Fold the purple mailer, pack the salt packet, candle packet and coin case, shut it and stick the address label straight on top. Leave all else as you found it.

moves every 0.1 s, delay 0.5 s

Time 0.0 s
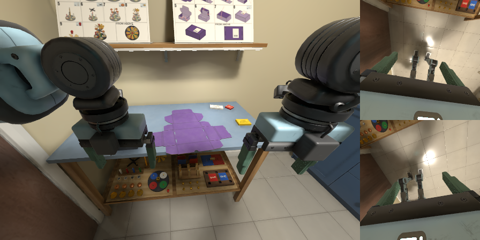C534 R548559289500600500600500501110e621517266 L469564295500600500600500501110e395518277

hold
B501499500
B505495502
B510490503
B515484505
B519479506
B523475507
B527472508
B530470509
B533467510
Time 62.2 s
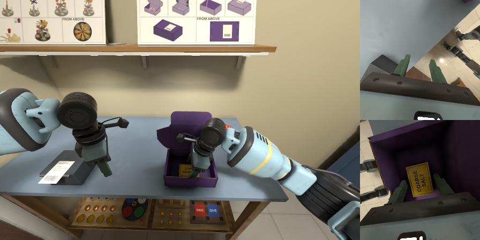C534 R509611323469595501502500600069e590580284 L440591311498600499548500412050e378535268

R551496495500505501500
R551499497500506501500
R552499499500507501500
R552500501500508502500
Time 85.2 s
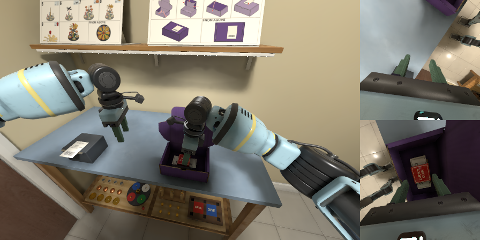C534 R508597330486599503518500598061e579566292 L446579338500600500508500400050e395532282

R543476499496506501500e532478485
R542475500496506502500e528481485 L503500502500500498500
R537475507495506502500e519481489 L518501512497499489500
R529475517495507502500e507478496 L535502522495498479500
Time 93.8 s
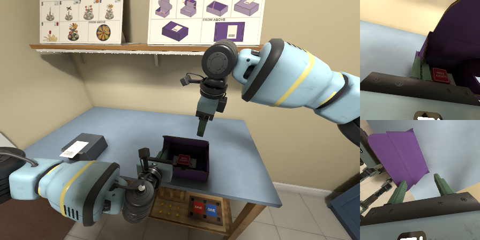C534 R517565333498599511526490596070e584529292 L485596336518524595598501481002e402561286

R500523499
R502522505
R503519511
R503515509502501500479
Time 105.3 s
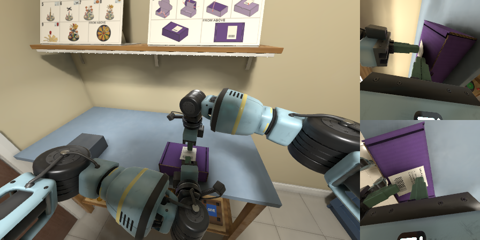C534 R511599339500600503519497598000e575545295 L507597326504527596495596473000e433567293

L496496488499502500500e496495501
L493496478497505501500
L491494477495509502500
L490492481494513502500
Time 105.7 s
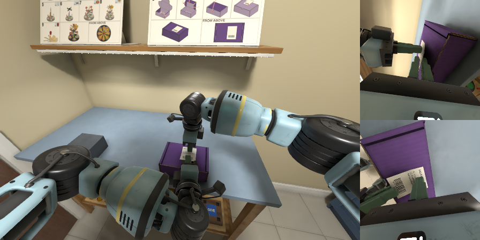C534 R511600340500600503519497598000e575546295 L507597327504527596495596473013e433566293

L489490484493516502500
R500503500 L487491487492516503505
R500498500 L479492501489511505500e456472491
R500494498 L470493517486505507506
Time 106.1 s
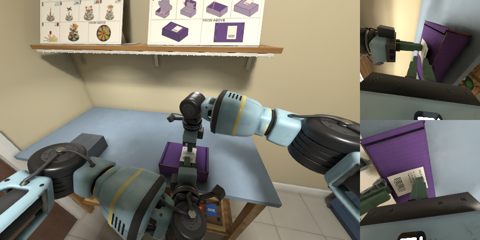C534 R511600340500600503519497598000e575546295 L505594320509530595492595471014e428564293

R498494488 L466493525486503509500
R496498479 L465493525486503509506
R497505484 L465493525485503508500
R498510494 L465493525485502508505
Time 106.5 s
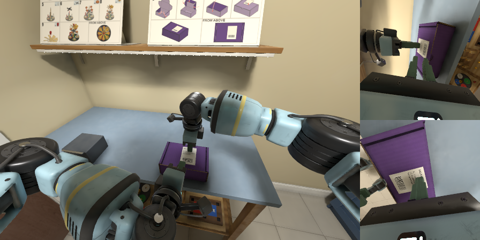C534 R511600340500600503519497598000e575546295 L500591313528541587481591463019e411555290

R500509500 L464493526486502509500
R500503501 L464494525486503509505
R500498501e499500500 L464494525485503508500e491483490
R500493498e500492500 L467494523486502508500
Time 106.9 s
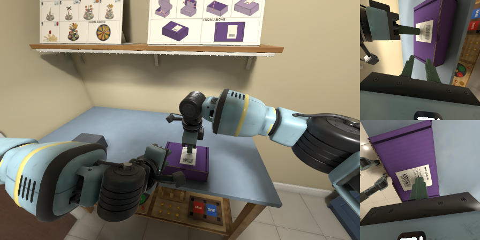C534 R510598335500600503519497598000e578545295 L487587322526559576470580448030e397545284

R497493486 L480496514491501505500
R495498475 L494499503497501502500
R496505481 L500500500
R499510494
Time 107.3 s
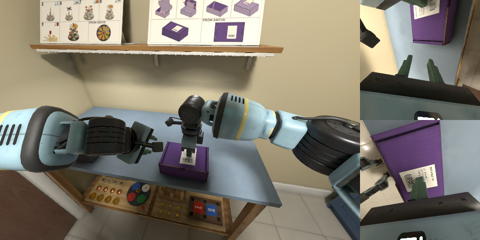C534 R510600333500600503519497598000e578546295 L471584333520577561459563434040e388537278

R500508499
R500500500
R503485500
R509468500499500500500
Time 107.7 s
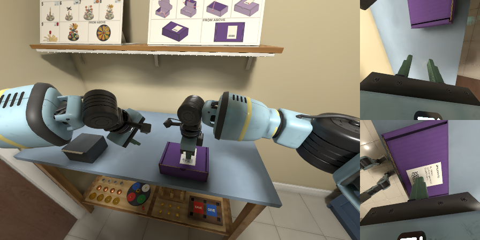C534 R509599326501600503519497598000e580545295 L463583339515586549453550427040e387533276

R519463500
R529469499499500500540e523482493
R536477499 L500500500
R539480499498500501500
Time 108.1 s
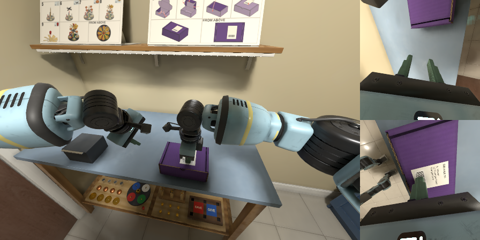C534 R509601326501600503519497598000e580546294 L463583339515586549453550427040e387534276

R540482498
R538484498
R523490499
R507497500499500499500
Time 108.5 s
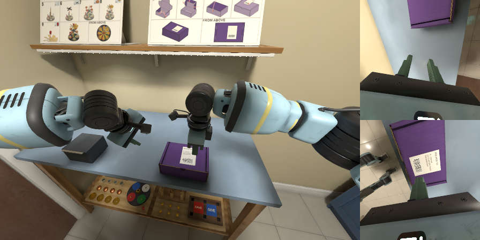C534 R518586325501600502519498598009e590538291 L463583339515586549453550427040e387534276

hold
hold
hold
hold
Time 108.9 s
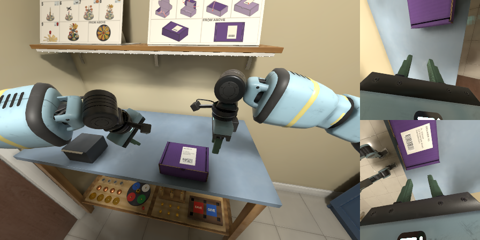C534 R535579325499600501519499598040e601536286 L462583339515586549453550427040e387533276

R500500500
hold
hold
hold
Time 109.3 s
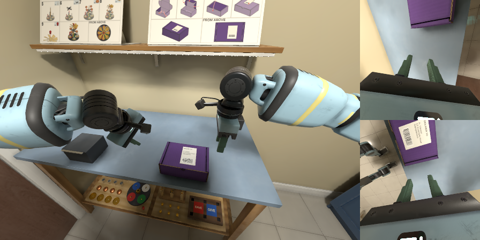C534 R535579325500600500519500598040e601536287 L462583339515586549453550427040e387533276

hold
hold
hold
hold
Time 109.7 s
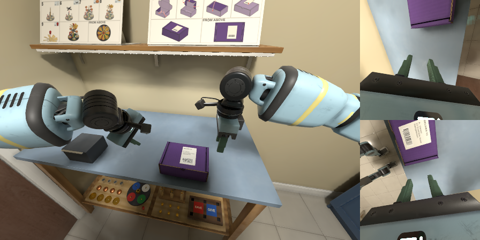C534 R535579325500600500519500598040e601536287 L462583339515586549453550427040e387533276

hold
hold
hold
hold
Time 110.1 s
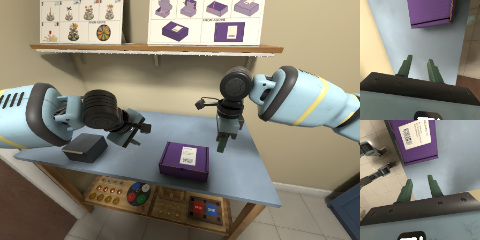C534 R535579325500600500519500598040e601536287 L462583339515586549453550427040e387533276

done
